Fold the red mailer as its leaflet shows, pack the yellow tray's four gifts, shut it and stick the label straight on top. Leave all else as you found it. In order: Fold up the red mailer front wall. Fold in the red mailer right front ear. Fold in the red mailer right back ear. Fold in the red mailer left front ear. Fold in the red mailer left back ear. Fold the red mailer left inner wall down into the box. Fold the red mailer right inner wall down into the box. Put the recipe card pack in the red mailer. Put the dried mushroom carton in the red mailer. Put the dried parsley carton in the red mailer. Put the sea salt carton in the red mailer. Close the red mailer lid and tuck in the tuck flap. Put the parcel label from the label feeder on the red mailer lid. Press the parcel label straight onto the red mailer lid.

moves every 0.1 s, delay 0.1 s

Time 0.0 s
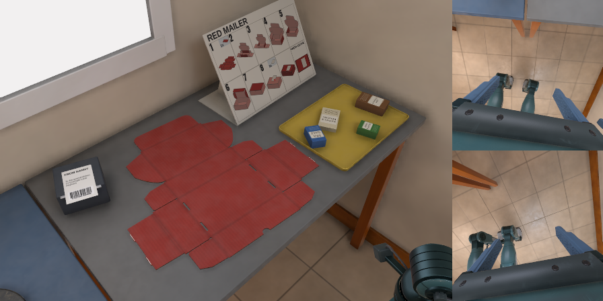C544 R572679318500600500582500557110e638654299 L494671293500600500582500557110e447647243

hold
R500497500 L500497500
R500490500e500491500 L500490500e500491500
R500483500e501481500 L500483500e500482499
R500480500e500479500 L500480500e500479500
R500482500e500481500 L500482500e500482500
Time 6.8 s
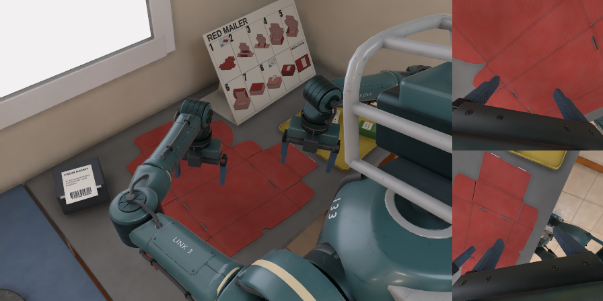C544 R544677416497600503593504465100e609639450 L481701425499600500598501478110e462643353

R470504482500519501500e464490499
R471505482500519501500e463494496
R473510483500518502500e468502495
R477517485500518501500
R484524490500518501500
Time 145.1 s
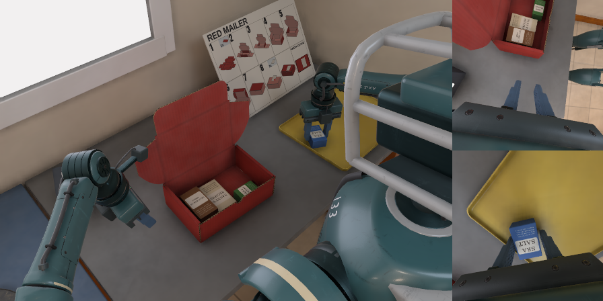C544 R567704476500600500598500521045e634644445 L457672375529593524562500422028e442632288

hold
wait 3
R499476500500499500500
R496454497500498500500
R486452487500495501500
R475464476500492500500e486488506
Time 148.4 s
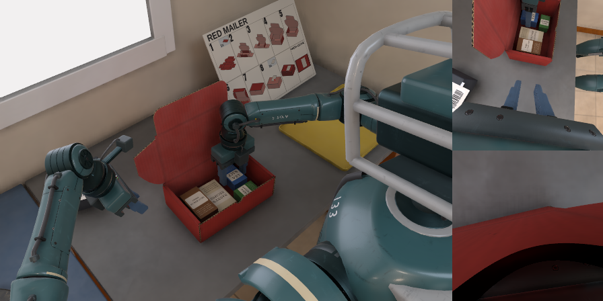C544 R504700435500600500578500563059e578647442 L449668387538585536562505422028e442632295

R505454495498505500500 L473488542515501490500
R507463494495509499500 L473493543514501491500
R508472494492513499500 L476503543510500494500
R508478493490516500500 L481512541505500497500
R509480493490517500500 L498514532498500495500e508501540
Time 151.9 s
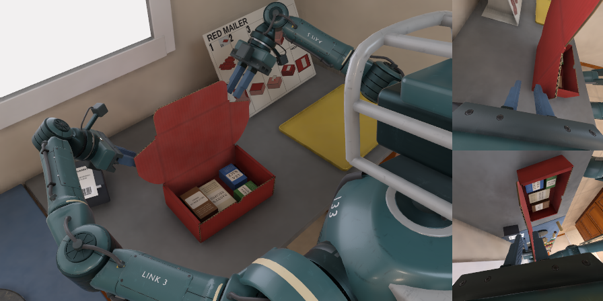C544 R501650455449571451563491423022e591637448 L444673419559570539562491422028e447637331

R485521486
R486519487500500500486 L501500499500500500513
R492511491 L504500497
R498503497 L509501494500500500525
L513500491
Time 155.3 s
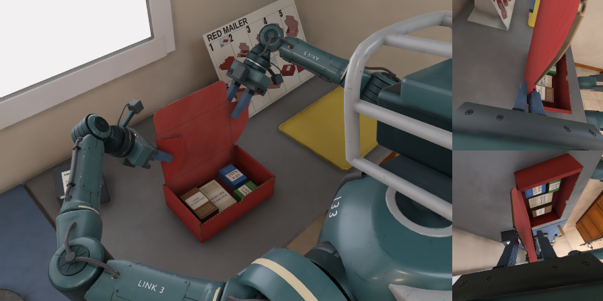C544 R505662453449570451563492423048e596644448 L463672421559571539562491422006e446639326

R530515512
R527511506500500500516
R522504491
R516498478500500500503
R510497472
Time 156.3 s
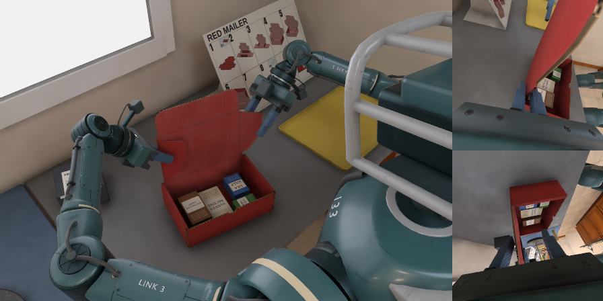C544 R513664439449571452562492422051e610648448 L464672420560571537560491421011e446639327

R490507493507498507500 L503502498508497506500
R499510493512499510477 L506503494512496510500
R503511494514499511500 L507504493514496512500
R503512495514499511481 L506504493515497512500
R503513496514499511500 L506505493514498512500
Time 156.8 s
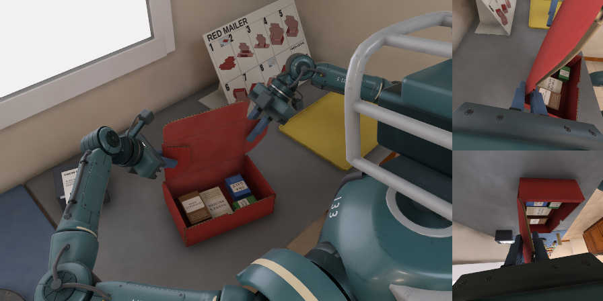C544 R511668436436569466562519424013e618652447 L467673417548570553560518422012e443641313

R504514495514499511500 L507506493514498512500
R505516493514499511500 L507507493515497512500e498500472
R506517492514499511500 L506508493515497512500
R506518492514499510500 L505509494515498512500
R506521493514499509500 L505509495515498511500
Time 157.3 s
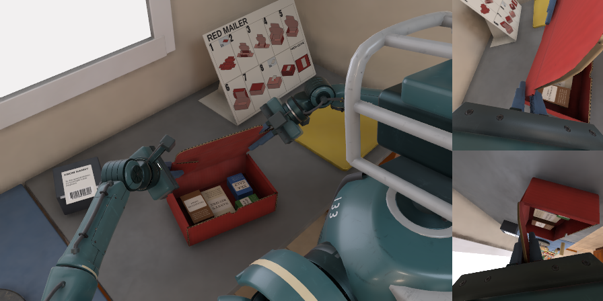C544 R514674432420558486552555435009e631655443 L471676411531561573551553433010e442642299

R505523495514499509500 L505509496515498511500
R511517496511498508500 L504506497513498509500
R526500500505498503500
R537483506501499498540 L498500501502499500500
R536471510500501494540
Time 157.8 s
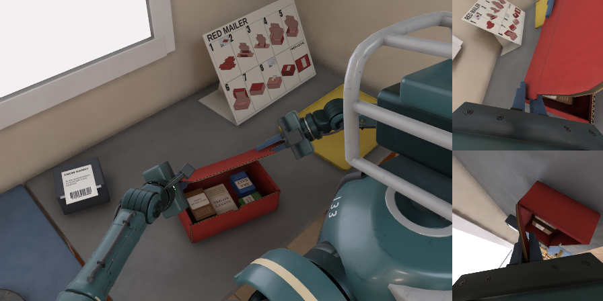C544 R526672433415552493546568443016e645652438 L473678410525553581544568441008e443644293

R525467511499502490540
R512469510498503485535e490482510
R501472509498505482500e472489518 L500502500500499498500
R489476507498506482500e454492523
R481480505498505482500e444489524
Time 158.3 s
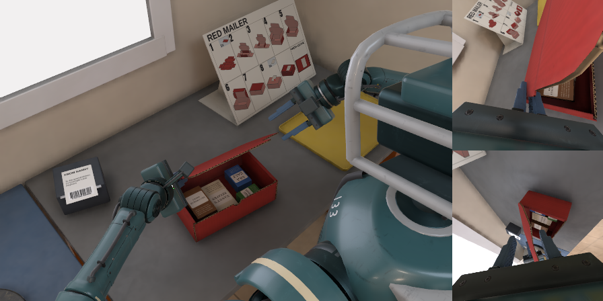C544 R529658436431572497558553438056e638643444 L472678410524553581544568442006e443643293

R477482503499505481500e439485521
R476483501499505481500
R476484500499505482500
R477486498499506482500
R476489493499506482500
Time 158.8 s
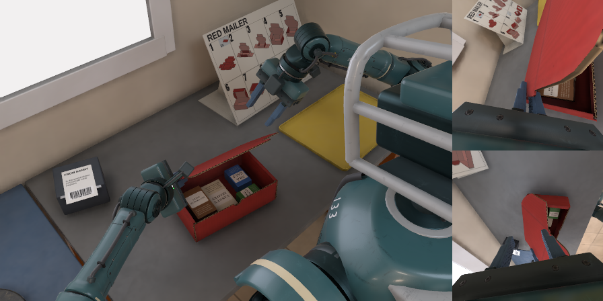C544 R517649437460591500566529431056e605632450 L472678410524553581544569442006e443644293

R476494488499505482500
R477499484499505482500e451476488
R478502481499505482500e456471484
R478504479499505483500e456467479
R482503482499504486500e463474479
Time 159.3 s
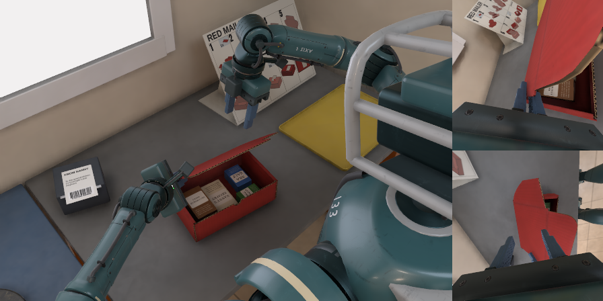C544 R504648428493600500565504424056e577617442 L472678410524553581544569442006e443643293

R491501491500502493500
hold
R500500501500500500500
hold
hold
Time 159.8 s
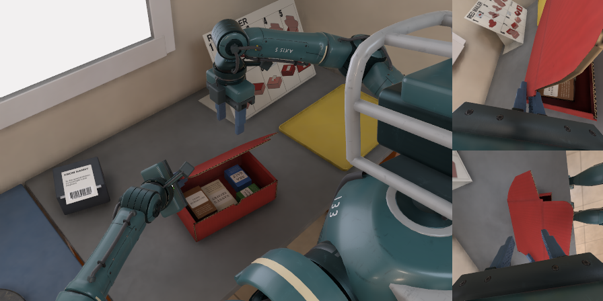C544 R502649425500600500564500423056e572614439 L472678410524553581544569442006e443643293

R516499511500501502475e520490508
R531497522501503503500e540489515
R538496526501504504500
R535497526501503504500 L500502500499500497500
R527498532501503503500 L499500502498505496500
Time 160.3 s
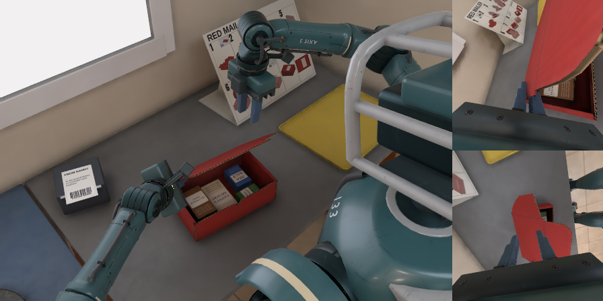C544 R516647436495600502560505420031e591612446 L472678410524553581544568442006e443643293

R518501538501504503500 L498497504496509495500
R507508538500504503500 L497496506494507492500
R499514533501503503500 L496495506491503492500
R497511520 L495495507490500492500e498492516
L495494507489499492500e499493519
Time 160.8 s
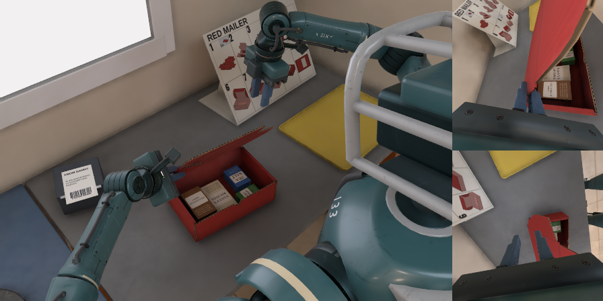C544 R520651453489599503555509417031e598616448 L470675413539561569547551428005e442642300

R499500500 L496494507489500492500e500497518
L496495507490500493500e500495518
L496495507490499493500
L496495507490499493500
L495496508489500493500
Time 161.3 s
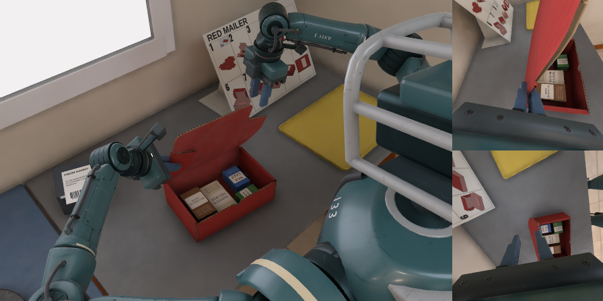C544 R520651453489599504555509417031e598616448 L468673417547568556552530420005e442639311

L495496508489500493500
L496497507490500493500
L496497506490499493500
L497498504
L499499502498500499500
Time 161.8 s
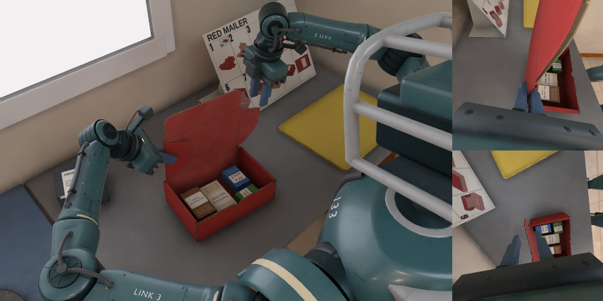C544 R520651453489599504555509417031e598616448 L466672420556571544555509417005e444638322

hold
hold
R496511501500499500493
R492522501500499500486
R492522501501499500500
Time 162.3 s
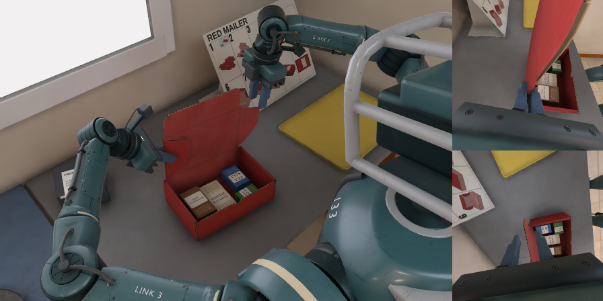C544 R517657453489599504556509418017e597618448 L466672420556571544554509417005e444638322

R495517501501499501488
R498513501
R499510501500500500500
R499505500
hold
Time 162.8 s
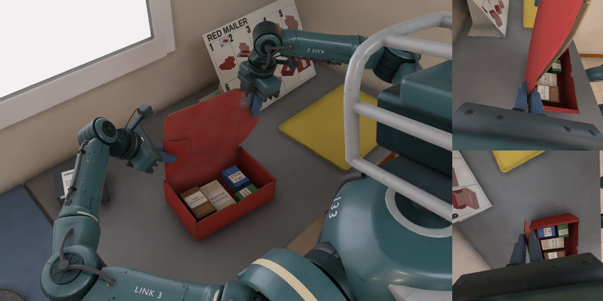C544 R516662454489599504556510418008e596621448 L466672420556571544554509417005e444638322

R500500500
R500500500500500500492
hold
hold
hold
R501500498500504500500
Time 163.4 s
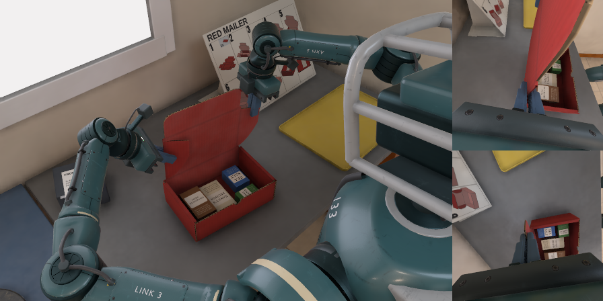C544 R516662454489599504556510418002e596621448 L466672420556571544554509416005e444638322

R502500496499512501500
R503501494499517502500
R503501493499519502500
R502500493499519502500
R501500493499519502500
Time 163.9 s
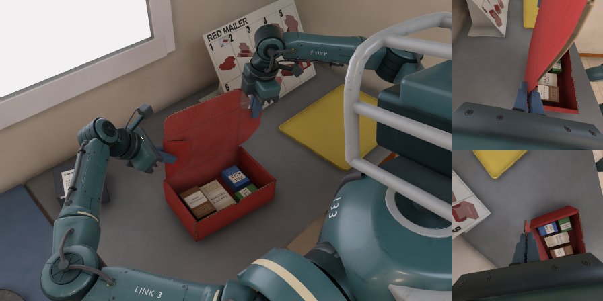C544 R518663451488599506529510405002e598621449 L466672420556571543554509416005e444638322

R501500493499519502500
R501500493499519502500
R500500493499519502500e501497500
R499500494499519502500e501496500
R499501494499519502500e498496499
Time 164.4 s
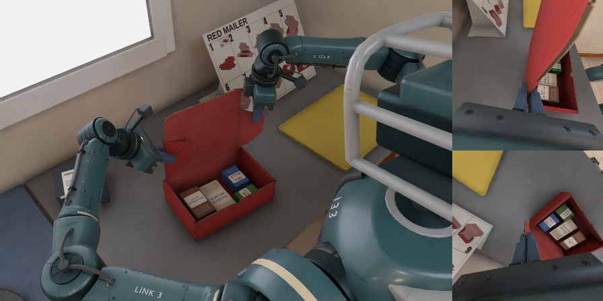C544 R518663447488599509497508400002e598620449 L466672420556571544554509416005e444637322

R498501493499519502500
R498500493499519502500
R498500493499519502500
R497500494499519502500
R497500494499519502500
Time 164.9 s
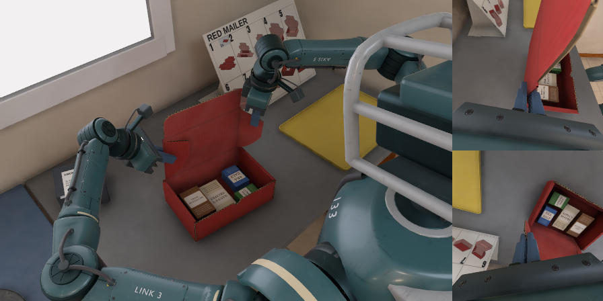C544 R517663444488599511462505408002e597619448 L466672420556571544554509416005e444638322

R496500494499519501500
R496500494499519501500
R496500494499519502500
R495500495500519502500
R495500495500519501500
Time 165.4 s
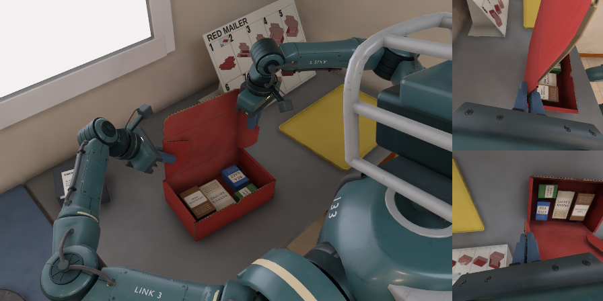C544 R515663440489599513429502430002e593618448 L466672420556571544554509416005e444638322

R494500495499519501500
R494500496499519502500
R494500497499519502500
R495500498500514501500
R498500499500507500500
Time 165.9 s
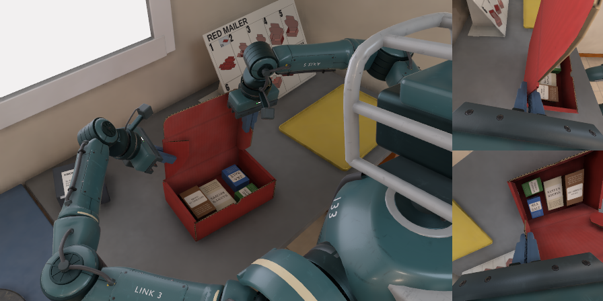C544 R512663438491599514410498457002e589618447 L466672420556571544554509416005e444638322

hold
hold
R503503495505499503500 L502501497505499503500
R505506491510500506500 L504502494510499506500
R506507489512500507500 L505502492511499507500
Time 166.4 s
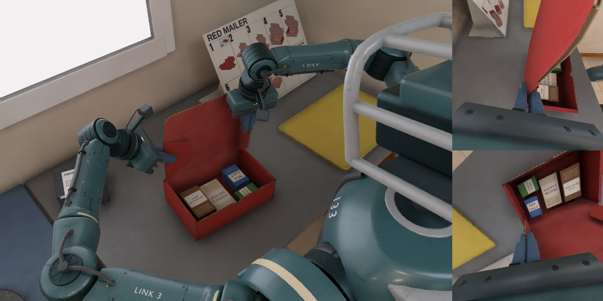C544 R513664437488597519409497458002e592618447 L466673420553570547554515417005e443639317

R506507490511500507500 L505502493511500507500
R505508491511500507500 L505504493511500507500
R505508492511500507500e504498501 L505504493511500507500e498501479
R505509492511500507500 L505504493511500507500
R505509492512500508500 L505505493511500507500
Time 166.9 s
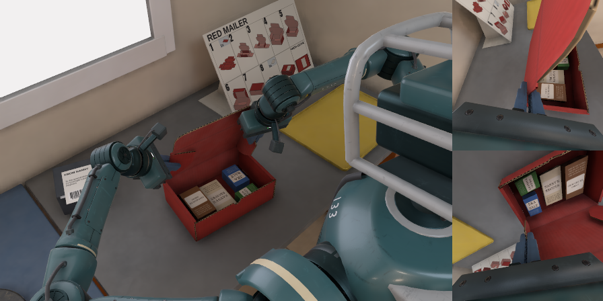C544 R516669433475589539410493458002e595618448 L469674416543565562550540423005e442640306

R504510492512500507500 L504506493511500506500
R503510493511500507500 L504506494511500506500
R503511493511500508500 L504507494511500507500
R504511494511499507500 L504506495510500507500
R503507497509496502500 L503504497506500504500
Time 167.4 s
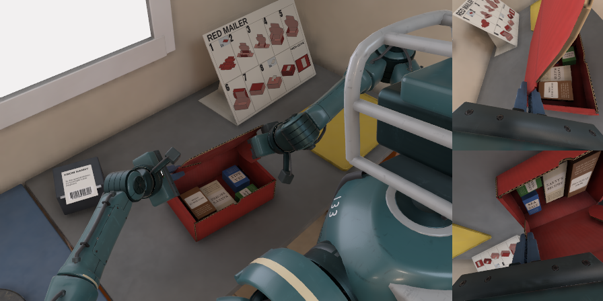C544 R519675429462572558411489456002e592622448 L471677412533555577542564436005e443643296

R502503500508493498514 L501502499
R501501501506492496513
R502498500504493495500
R508488493502494495500e502486497
R512480487501495495500
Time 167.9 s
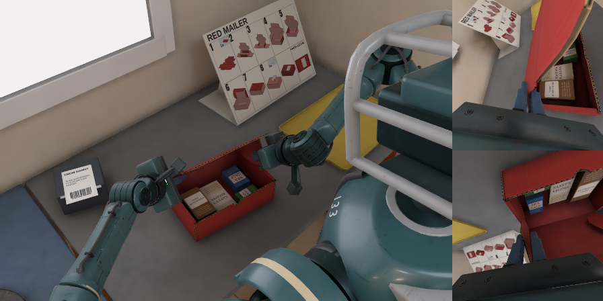C544 R520675428459569560416498445015e593619448 L472677412533554577541566437005e443643295

R511484491503492493500
R508493499505489490500
R506497503506487489500
R505498504506486489500
R505497504506486489500
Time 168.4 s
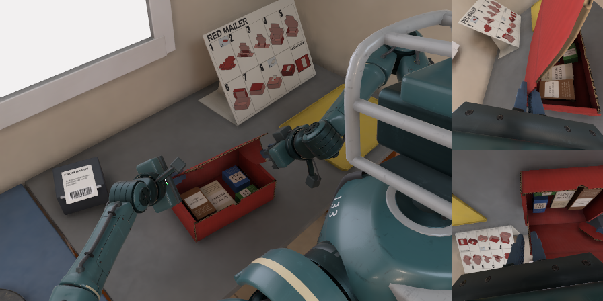C544 R526669426459571557432518429015e598612447 L472677412533554577541566437005e443643295

R505497504505486488500
R504497504504486488500
R504496505504486488500
R504496505503486488500
R504496504503486488500e512490497
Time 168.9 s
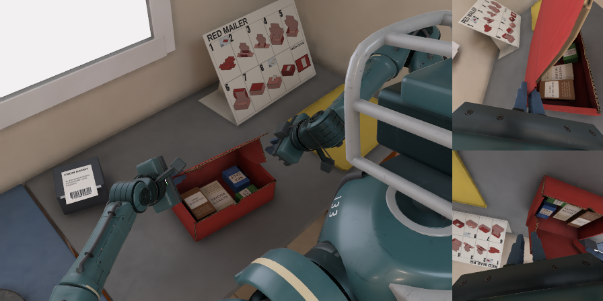C544 R528668428460575553457536417015e605608447 L472677412533554577541566437005e443643295

R503496504502486489500e512490497
R502496505501486489500
R502496505501485488500
R502496505501485488500
R501495505501485489500
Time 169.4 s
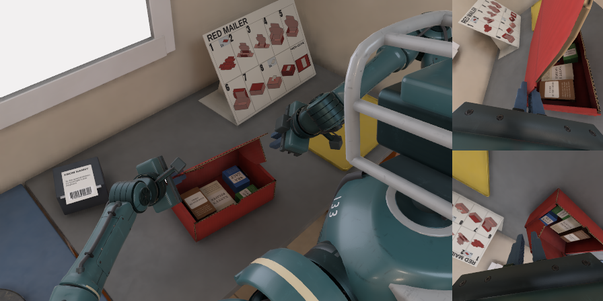C544 R529665430464582545489544411015e610604446 L472677412533554577541566437005e443643295

R501494506501486489540
R500487511497487488540
R497479516493488488535
R489475512491489489500
R482476504491489489500
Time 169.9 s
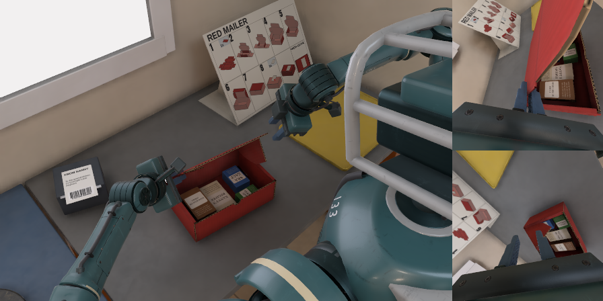C544 R528658436472591531521537410043e612601444 L472677412533554577541566437005e443643295

R478477497492489488500
R476480493492489488500
R473486488491489489500
R472492484491489489500
R472498481492490489500
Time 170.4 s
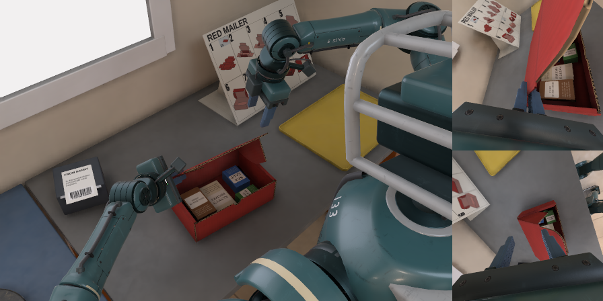C544 R514647431490599509548512413056e592598441 L472677412533554577541566437005e443643295

R470502478493491491500
R465504475496494495500e456501482
R463505474e460499479
R476504483500500500500
R492502494
